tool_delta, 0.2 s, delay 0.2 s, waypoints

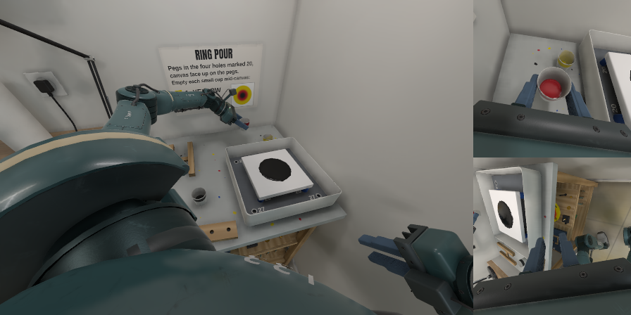R 262 335 106, -18 80 57, 46 58 -67, 26. L 38 387 664, 77 63 9, 11 0 -99, 46. Base. Head 47 42. Camera 491, 0 67 74, 100 0 0

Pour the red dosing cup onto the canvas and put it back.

R500500500 L528583504479493518498 B500500500 E498499
